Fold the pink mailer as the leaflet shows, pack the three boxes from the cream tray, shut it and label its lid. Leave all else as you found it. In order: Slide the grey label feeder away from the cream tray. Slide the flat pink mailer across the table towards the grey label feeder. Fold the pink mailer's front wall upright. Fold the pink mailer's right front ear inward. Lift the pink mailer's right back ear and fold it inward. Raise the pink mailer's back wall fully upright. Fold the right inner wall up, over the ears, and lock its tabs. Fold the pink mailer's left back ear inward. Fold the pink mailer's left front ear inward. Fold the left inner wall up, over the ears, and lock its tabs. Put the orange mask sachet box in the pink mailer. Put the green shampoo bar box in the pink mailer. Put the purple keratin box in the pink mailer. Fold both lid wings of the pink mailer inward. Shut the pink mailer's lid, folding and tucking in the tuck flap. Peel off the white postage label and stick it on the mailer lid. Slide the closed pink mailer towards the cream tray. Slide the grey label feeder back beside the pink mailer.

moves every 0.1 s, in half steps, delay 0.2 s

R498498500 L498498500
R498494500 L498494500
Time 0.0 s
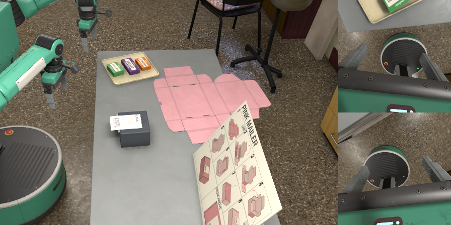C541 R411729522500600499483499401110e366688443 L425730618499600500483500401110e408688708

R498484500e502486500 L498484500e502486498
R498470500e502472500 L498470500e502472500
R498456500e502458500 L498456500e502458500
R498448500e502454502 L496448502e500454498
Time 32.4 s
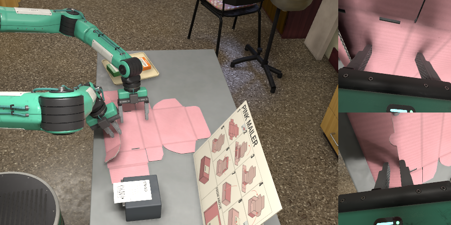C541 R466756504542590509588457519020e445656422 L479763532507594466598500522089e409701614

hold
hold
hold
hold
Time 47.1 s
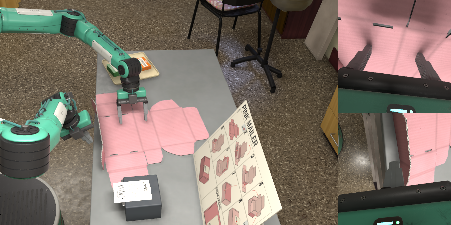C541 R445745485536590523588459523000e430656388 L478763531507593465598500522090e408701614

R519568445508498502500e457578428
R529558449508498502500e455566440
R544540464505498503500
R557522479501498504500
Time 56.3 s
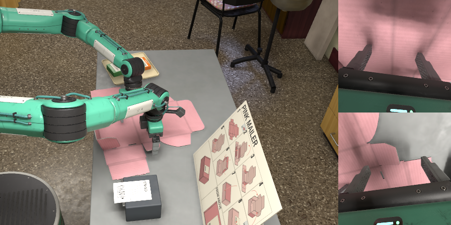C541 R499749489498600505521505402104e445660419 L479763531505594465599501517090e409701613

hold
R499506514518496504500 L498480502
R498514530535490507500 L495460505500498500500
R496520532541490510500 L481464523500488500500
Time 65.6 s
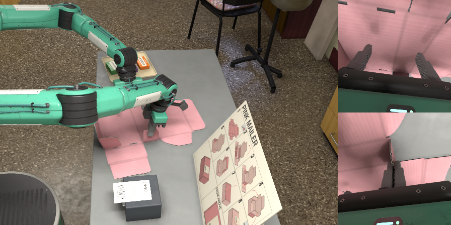C541 R496753503481598495529501404002e449668441 L475753540510591461597501526090e402698625

R491496486505504473500e493460454 L506454581461510490491
R484496478508504461500 L504468572461508492500
R483496474511504455500 L508482563458506494495
R483498474513504454500e482470425 L514502552454502495500
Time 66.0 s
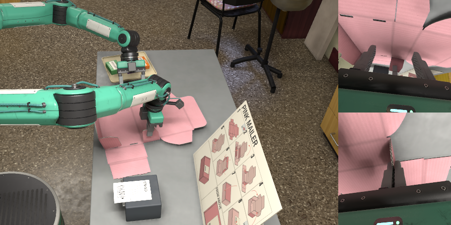C541 R495752502497600499527500404002e447660432 L477744557511576437598501519075e389702637

R483500474511504453500e484494427 L518514544450500496496
R483502474511504453500e485508432 L517524540450498496500
R482506476512504451500e487522440 L516524534454498497497
R482508476510504451500e490530449 L508516520472498498500
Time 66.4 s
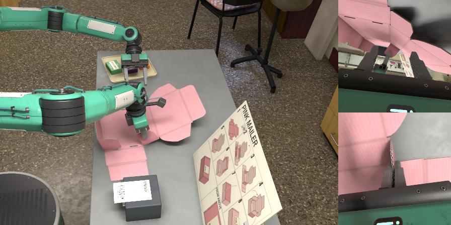C541 R492751497530595507524500403002e443656416 L480746568513550414598505517066e383714637

R482510478507506453500 L503506505488500498500
R484512476507506454500
R484512478507504456500
R489510485504502472500
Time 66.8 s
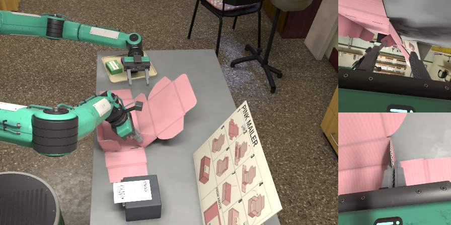C541 R488752493561579513520500402002e441662407 L482748571514537408598506517063e382719635

R495508493500502490500
R499506496 L498498500
hold
hold
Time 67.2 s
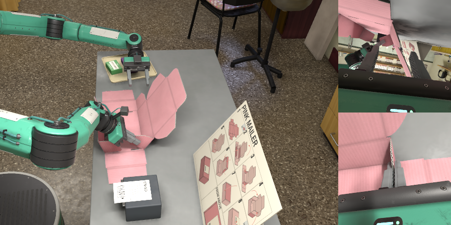C541 R487752492570570514519500402002e441667404 L482748571514537408598506517063e382719635

hold
L496498497
L496496497
hold
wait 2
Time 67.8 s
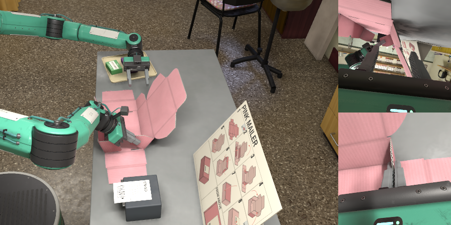C541 R487752492570570514519500402002e441667404 L481748570514538408598506517063e382719635

L505512485504502501500
L513528466
L517532436
L515530415
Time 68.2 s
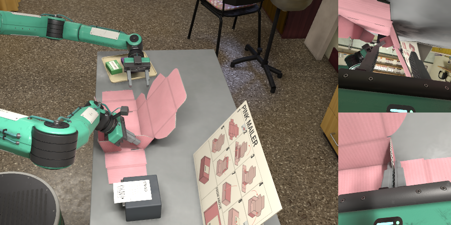C541 R487752492570570514519500402002e441667404 L483751567513539409598506516063e384720633

L514526409
L510524418502500500494e528512461
L506516440e522506472
R499506496498500502512 L502508462500500500469e514504480
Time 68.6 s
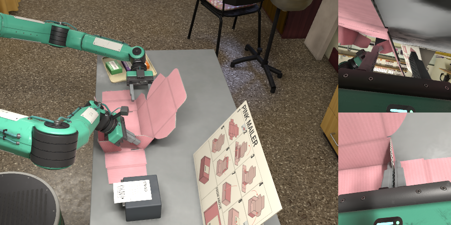C541 R487752492570570514520500402002e441667404 L486757550513539409599506516058e390724624

R496504499 L500504480
R495502505498502502519 L497500493
R491502513499502504500 L492496498500500498497
R489504516498502508515e509496526 L488496500500498498490
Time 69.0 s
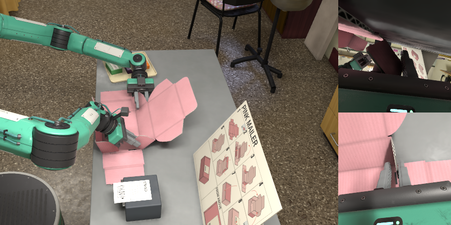C541 R486753492570570513519500402030e441667405 L486758545512539409599506516028e391725622

R489508514498502510500e509492526 L486498497
R491508515498502510517 L486502499500500500490
R491510516498502512500 L486502497
R490510518498502512504 L488508498502500498495
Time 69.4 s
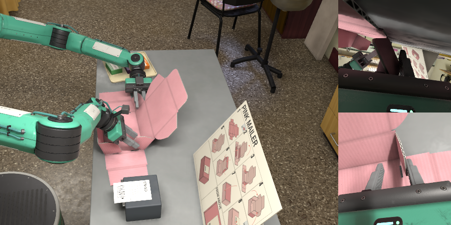C541 R484755496565575512518500402062e443666409 L484757545513539409598507516011e389725624

R491508525498502512500 L490508498502500498495
R492506531498500512500
R498504538498500508500
R504502544501500506500e511500545
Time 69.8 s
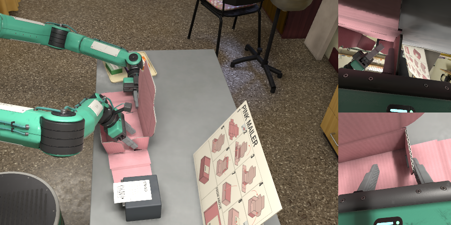C541 R483757500559580509516499401066e444666415 L483757544513538409598507517003e388725625

R510502541
R510496533500500502500
R487474504498500510500
R466448475496500518500
